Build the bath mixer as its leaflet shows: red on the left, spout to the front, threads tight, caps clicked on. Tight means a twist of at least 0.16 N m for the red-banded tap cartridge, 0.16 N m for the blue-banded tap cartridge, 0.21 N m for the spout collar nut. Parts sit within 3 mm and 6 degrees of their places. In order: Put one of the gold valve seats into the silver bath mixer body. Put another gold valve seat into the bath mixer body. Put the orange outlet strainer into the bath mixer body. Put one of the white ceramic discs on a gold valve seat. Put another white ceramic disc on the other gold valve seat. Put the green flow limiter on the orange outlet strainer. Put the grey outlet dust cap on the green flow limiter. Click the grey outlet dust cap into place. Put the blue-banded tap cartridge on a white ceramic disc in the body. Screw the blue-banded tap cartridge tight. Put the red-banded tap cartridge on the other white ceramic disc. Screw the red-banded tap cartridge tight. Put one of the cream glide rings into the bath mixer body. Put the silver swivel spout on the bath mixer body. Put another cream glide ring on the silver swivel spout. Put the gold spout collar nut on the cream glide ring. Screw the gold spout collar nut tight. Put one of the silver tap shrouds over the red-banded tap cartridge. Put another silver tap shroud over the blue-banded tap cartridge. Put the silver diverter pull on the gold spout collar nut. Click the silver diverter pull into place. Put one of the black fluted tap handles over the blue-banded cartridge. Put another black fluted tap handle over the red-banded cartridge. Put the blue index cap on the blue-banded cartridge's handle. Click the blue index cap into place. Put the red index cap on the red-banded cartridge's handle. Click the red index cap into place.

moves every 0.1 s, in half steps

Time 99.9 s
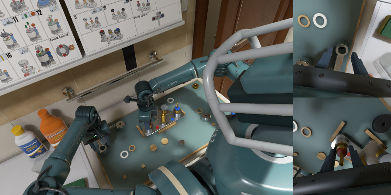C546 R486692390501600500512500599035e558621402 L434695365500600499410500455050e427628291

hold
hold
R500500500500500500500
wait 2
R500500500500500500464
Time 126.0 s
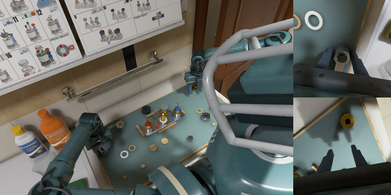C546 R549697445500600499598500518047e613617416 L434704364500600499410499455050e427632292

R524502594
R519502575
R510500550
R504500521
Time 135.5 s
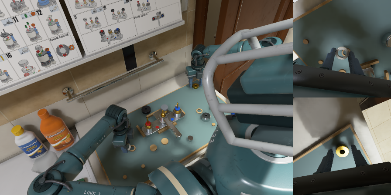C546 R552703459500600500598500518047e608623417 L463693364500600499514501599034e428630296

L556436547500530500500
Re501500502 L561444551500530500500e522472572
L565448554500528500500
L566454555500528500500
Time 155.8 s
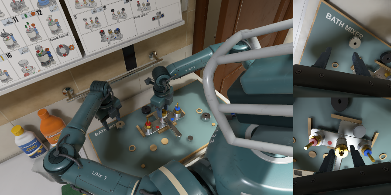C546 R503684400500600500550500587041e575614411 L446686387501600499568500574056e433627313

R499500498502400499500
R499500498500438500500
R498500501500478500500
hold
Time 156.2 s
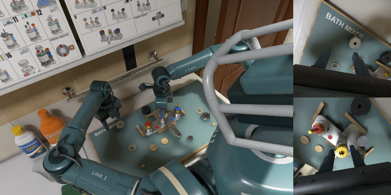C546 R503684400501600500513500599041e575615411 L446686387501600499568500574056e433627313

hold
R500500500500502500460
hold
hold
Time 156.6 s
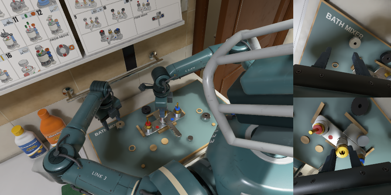C546 R503684399501600500514500599031e575615411 L446686387501600499568500574056e433627313

hold
R501500502500508500500
R501500502500544500500
R501500502500586500500
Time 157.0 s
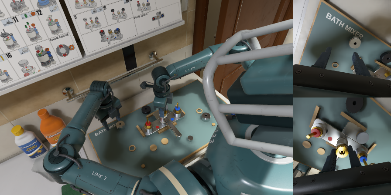C546 R503684399501600500536500593030e575615411 L446686387501600499568500574056e433627313

R499500503500604500500
R499500503500608500500
R499500503500608500500e498482497
R501500502502608499500
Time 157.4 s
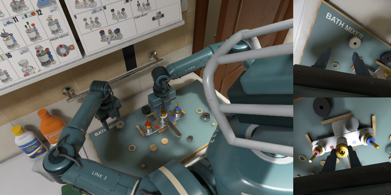C546 R503684399501600499592500538030e575613411 L446686387501600499568500574056e433626313

R501500502502608499500
R501500502500610500500
R499500503500608500500
R499500503502608499500
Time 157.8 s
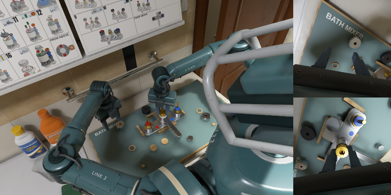C546 R503684399500600499591499458030e574610410 L446686387501600499568500574056e433626313

R499500503502608499500
R499500503500608500500e497482495
R499500503500608500500
R499502503502608499500
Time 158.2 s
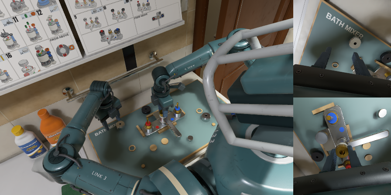C546 R503684399501600499532499405030e573607409 L446686387501600499568500574056e433626313

R499502503502608499500
R499502503500608500500
R499502503501608502500e495478492
R500502504502608499500
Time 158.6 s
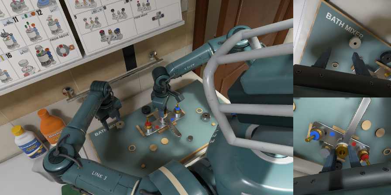C546 R503684399500600499453500412030e572604408 L446686387501600499568500574056e433626313

R500502504502608499500
R500502504502608499500
R500502504502608499500
R500502504502608499500
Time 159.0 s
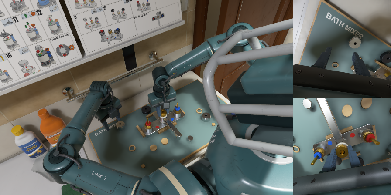C546 R503684399500600499404500473030e571600406 L446686387501600499568500574056e433626313

R500502504502608499500
R500502504502610499500e487472482
R502502503502608499500
R503502505502608499500
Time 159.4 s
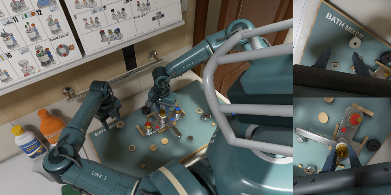C546 R503684399500600499414500552030e569595403 L446686387501600499568500574056e433626313

R503502505502608499500
R503502505502602499500
R503502505502564499500
hold
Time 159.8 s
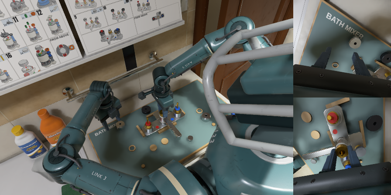C546 R503684399500600499458500591030e567591400 L446686387501600499568500574056e433626313

hold
hold
R503502505501500497511
hold
hold
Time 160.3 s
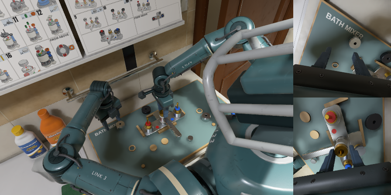C546 R503684400501600500458501591041e567591400 L446686387501600499568500574056e433626313

hold
R499500498500474500500
R499500498500432500500
R500500500500402500500
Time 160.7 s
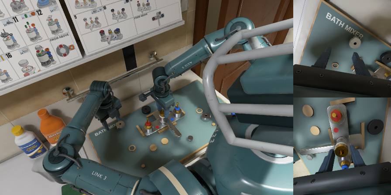C546 R503684400501600500438501578041e568593401 L446686387501600499568500574056e433626313

R500500500500394500500
R500500500500392500500
R500500500500392500500
R499500498500392500500
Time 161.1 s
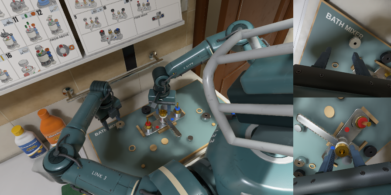C546 R503684400500600500400500509041e570598405 L446686387501600499568500574056e433626313

R500500500499392498500
R500500500499392498500
R500500500498392501500e505516508
R500500500498394501500
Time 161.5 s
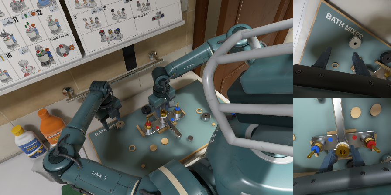C546 R503684400501600500426500433041e572602407 L446686387501600499568500574056e433626313

R499500498500394500500
R499500498500392500500
R500500500500392500500
R501500502500392500500
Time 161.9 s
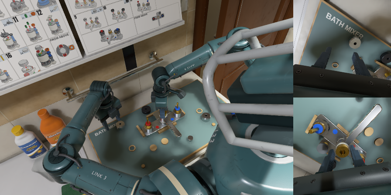C546 R503684400501600500497500400041e573606409 L446686387501600499568500574056e433626313

R500500500500392500500
R500500500500392500500e501506502
R499500498500392500500
R499500498500392500500
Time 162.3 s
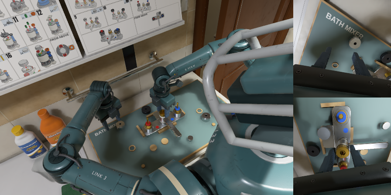C546 R503684400500600500571500430041e574609410 L446686387501600499568500574056e433626313

R500500500500392500500
R500500500500392500500
R500500500500394500500
R500502500499392498500
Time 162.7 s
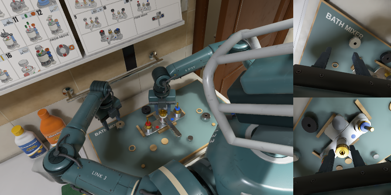C546 R503684400500600500600500503041e575612411 L446686387501600499568500574056e433626313

R500500500500392500500
R500500500500392500500e500502500
R500500500500392500500
R498500501500392500500
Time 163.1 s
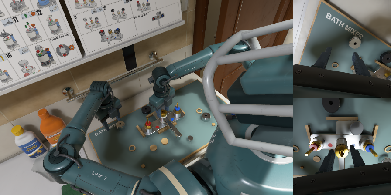C546 R503684400500600500566500575041e575614411 L446686387501600499568500574056e433627313

R500500500500392500500
R500500500500416500500
R500500500500460500500
hold
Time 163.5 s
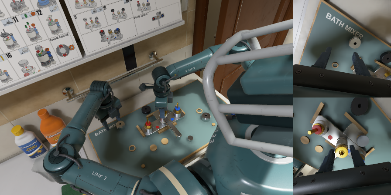C546 R503684400500600499514501599041e575616412 L446686387501600499568500574056e433627313

R500500500
hold
R500500500500500500460
hold
hold
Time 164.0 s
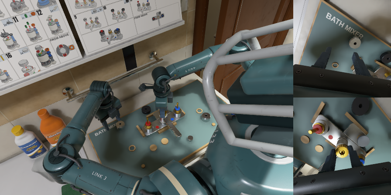C546 R503684399500600499513501599032e575616412 L446686387501600499568500574056e433627313

hold
R499500503502524499500
R499500503502568499500
R501500502500598500500e499488498
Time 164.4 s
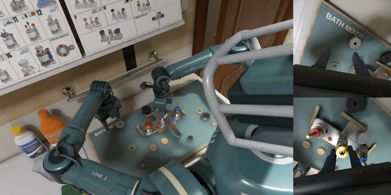C546 R503684399501600500536500593030e575615411 L446686387501600499568500574056e433627313

R501500502501608502500
R501500502500610500500
R501500502500608500500
R501500502500608500500
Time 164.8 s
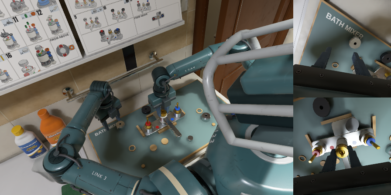C546 R503685400501600499593500538030e575613411 L446686387501600499568500574056e433627313

R501500502500608500500e498484497
R501500502500608500500
R501500502500608500500
R501500502502608499500
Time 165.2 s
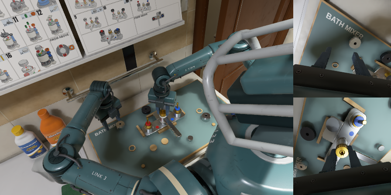C546 R503685400500600499591499459030e574610410 L446686387501600499568500574056e433626313

R499500503502608499500
R499500503500608500500
R499500503500608500500e497482495
R499500503500608500500
